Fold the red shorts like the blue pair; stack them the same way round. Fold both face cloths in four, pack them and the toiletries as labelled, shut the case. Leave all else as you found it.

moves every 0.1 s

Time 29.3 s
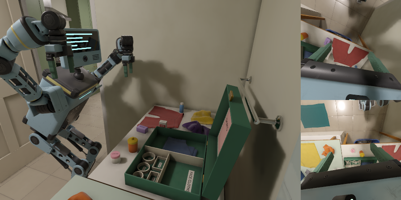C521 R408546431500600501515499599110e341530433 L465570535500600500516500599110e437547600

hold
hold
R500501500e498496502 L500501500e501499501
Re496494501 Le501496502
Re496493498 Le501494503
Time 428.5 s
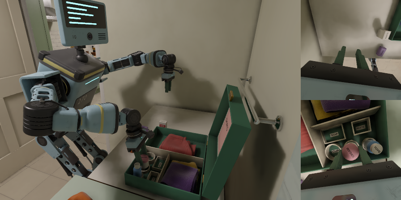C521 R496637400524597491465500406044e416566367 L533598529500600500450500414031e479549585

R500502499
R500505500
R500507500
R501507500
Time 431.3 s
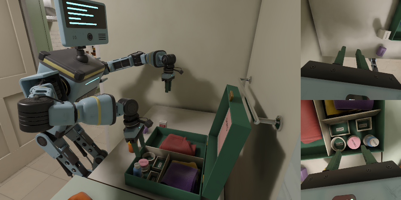C521 R493625405523597494476500403059e415562367 L533598529500600500450500414031e479549585

R497489523500486503500
R497496525499485503500
R497499529499484503500
R497499531500484503505
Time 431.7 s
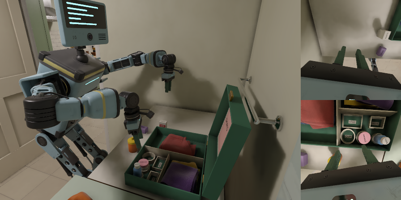C521 R491622416520598498499499400063e419560369 L533598529500600500450500414031e479549585

R497499534500484503500
R497499535500484503504e520495513
R498500537499484503500e522493515 Le500496499
R499499538499485503500
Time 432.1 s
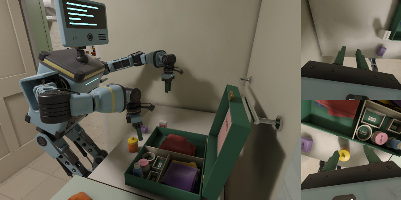C521 R490622431515599502523498403072e428559375 L533598529500600500450500414031e479549585

R499499538500485503500
R498501537500484503506
R499500536500484503500
R499500535500484503500
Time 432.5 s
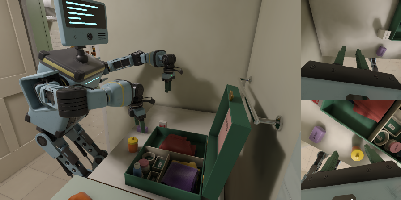C521 R489622448509599504546499411078e438558384 L533598529500600500450500414031e479548585

R499501535499484502500e521498523
R499502536498484502503e522495527
R499504537498484502500
R500506537498484502500
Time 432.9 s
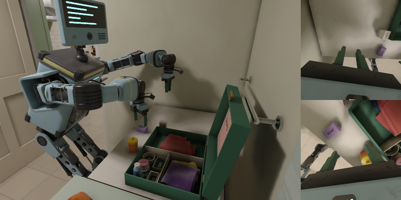C521 R489623464505600503566499425081e447557395 L533598529500600500450500414031e479548585

R501508535498483502500
R501509532498483502505
R500510527498484502500
R500510522499485501500
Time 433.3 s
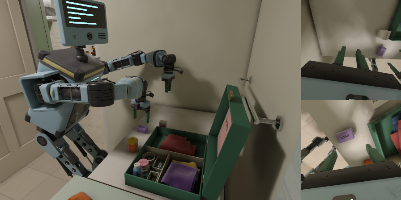C521 R489627478501600501583500444086e455560408 L533598529500600500450500414031e479548585

R500512517499491501500
R501513512500497500500
R501515508
R500516506
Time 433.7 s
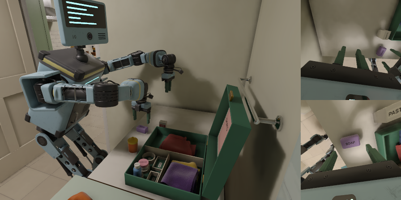C521 R489633484500600500587500451086e458563414 L533598529500600500450500414031e479548585

R500510503
hold
R500500500
hold
R500501500
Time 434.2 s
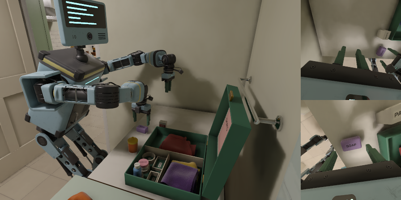C521 R489635485500600500587500451086e458565415 L533598529500600500450500414031e479548585

R501506500
R502512501500500500497
R501514501
R500513501
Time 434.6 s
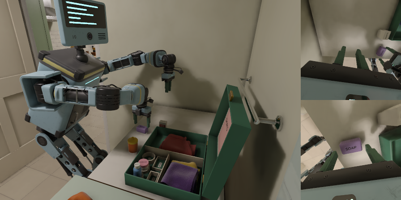C521 R489640485500600500587500451083e458567415 L533598529500600500450500414031e479548585

R500512501
R500511500
R500510500e501502502
R500509500
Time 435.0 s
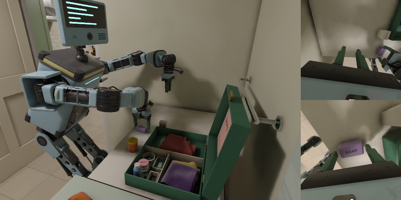C521 R489645485500600500587500451083e459570416 L533598529500600500450500414031e479548585

R500505500
hold
hold
R500501500500500500497
hold
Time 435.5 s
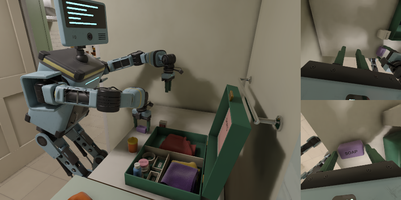C521 R489646485500600500587500451080e459570416 L533598529500600500450500414031e479548585

R500500500500500500497
hold
R500499500500500500497
hold
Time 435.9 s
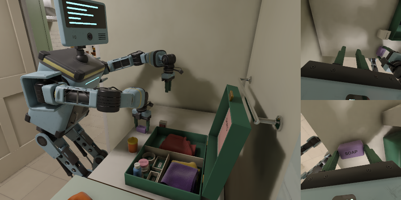C521 R489646485500600500587500451074e459570416 L533598529500600500450500414031e479548585

R500500500500500500497
hold
R500500500500500500497
hold
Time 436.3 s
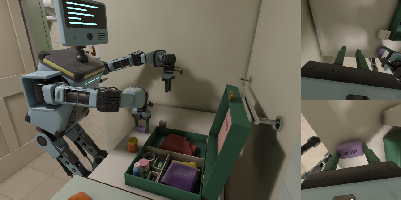C521 R489646485500600500587500451070e459570416 L533598529500600500450500414031e479548585

R500500500500500500497
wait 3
R500490499
R500480499
R501476498
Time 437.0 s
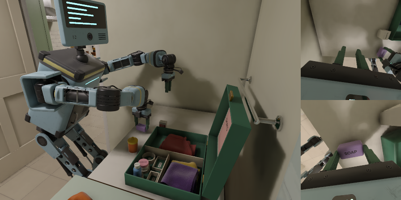C521 R489641485500600500587500451070e458568416 L533598529500600500450500414031e479548585

R500477496
R502477492500505500500
R503478486500510500500
R506479478500512500500
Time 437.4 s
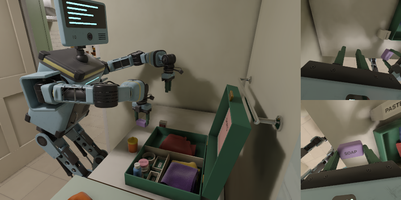C521 R490632481500600500583500445070e457563412 L533598529500600500450500414031e479548585

R508481472500512501500
R509485469500512501500
R509489469500513500500
R508494469499515500500
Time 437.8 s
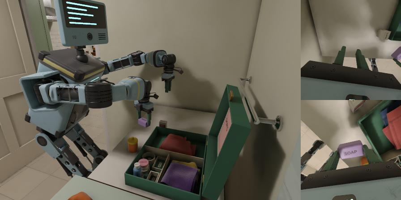C521 R494625468500600501572500430070e452559403 L533598529500600500450500414031e479548585

R508498469499516500500e490495484
R508499468500517500500
R508499467500517500500
R508500465500517500500
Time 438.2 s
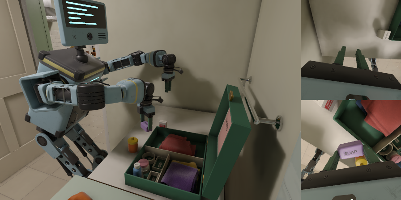C521 R498624454500600500552500414070e448558395 L533598529500600500450500414031e479548585

R509499465500517500500
R509499465500517500500
R509500465500517500500
R509500466500517500500
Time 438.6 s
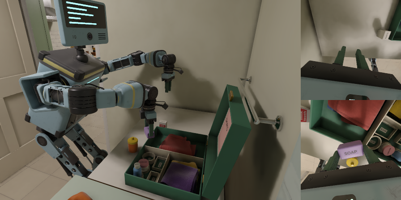C521 R502624439500600500527500404070e442559388 L533598529500600500450500414031e479548585

R509500467499517500500
R509499468499517500500
R509499470500517500500e494497494
R509500473500517500500
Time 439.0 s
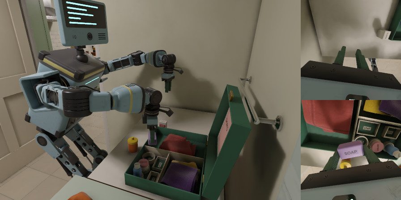C521 R506624425500600500501500400070e439559385 L533598529500600500450500414031e479548585

R510500475500517500500
R510501476500514500500
R510503477500510500500
R511506478500509500500
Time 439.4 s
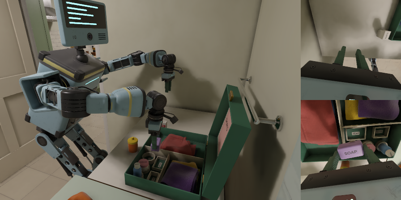C521 R510624414500600500480500402070e439560384 L533598529500600500450500414031e479548585

R511508480500509500500
R508509485499509500500
R505510490499508500500
R503512495500505500500
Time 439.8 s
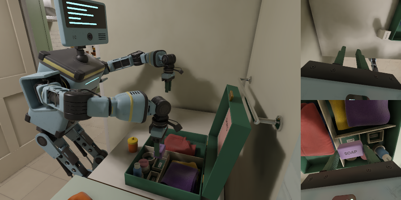C521 R514628407500600500467500406070e440563385 L533598529500600500450500414031e479548585

R501514498
R500516500
R500517500
R500511500
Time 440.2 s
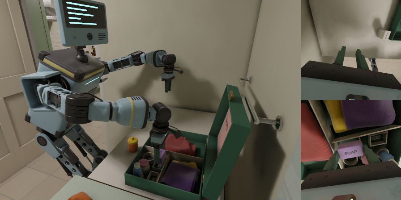C521 R514635407500600500466500406070e441566386 L533598529500600500450500414031e479548585

hold
hold
hold
R500501501
R501504503
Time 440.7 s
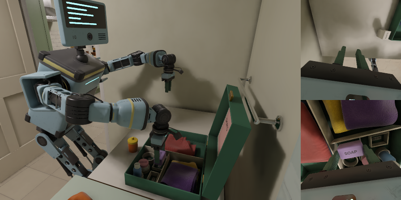C521 R514636407500600500466500406070e441567386 L533598529500600500450500414031e479548585

R501505503
R500505502
R500505501
R500506500
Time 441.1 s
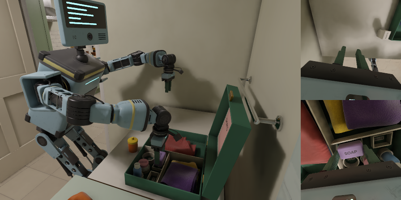C521 R514639408500600500466500406070e441568386 L533598529500600500450500414031e479548585

R500506500
R500506500
R500506500
R500506500
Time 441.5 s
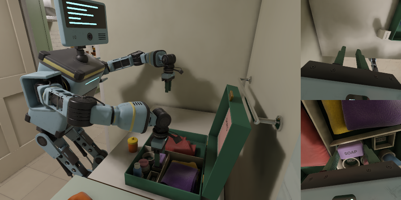C521 R514642408500600500466500406070e441569387 L533598529500600500450500414031e479548585

R500505500
R500504500
R500503500
hold
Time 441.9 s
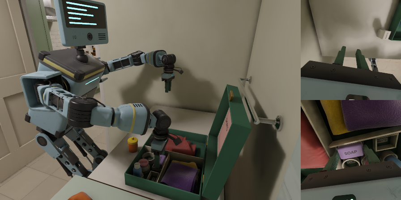C521 R514644408500600500466500406070e442570387 L533598529500600500450500414031e479548585

hold
R500500500500500500505
hold
R500500500
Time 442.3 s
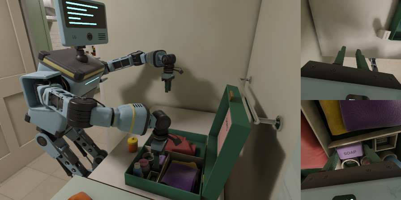C521 R514644407500600500466500406074e441570387 L533598529500600500450500414031e479548585

hold
R500500501
hold
hold
R500491501
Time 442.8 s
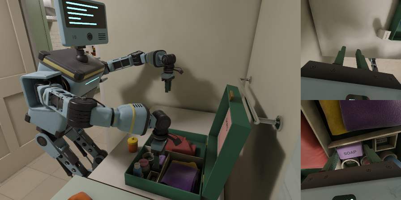C521 R514643407500600500466500406074e441570387 L533598529500600500450500414031e479548585

R500482501
R500477500
R499478500
R496477502500499498500
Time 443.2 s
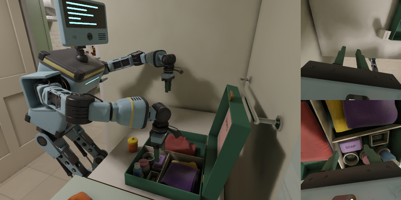C521 R514634408500600500466500406075e441566386 L533598529500600500450500414031e479548585

R492476505499498497500e490483491
R487478508499498497500
R484483512499498497500
R481490515499497497500
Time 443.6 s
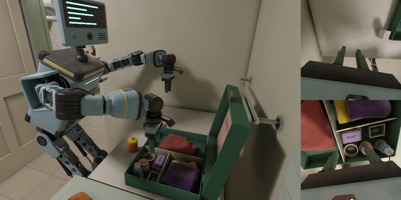C521 R508625412506600498469500405075e435560381 L533598529500600500450500414031e479548585

R479495518499495496500
R475498522499494495500
R472498525499494495500
R471499526499495496500
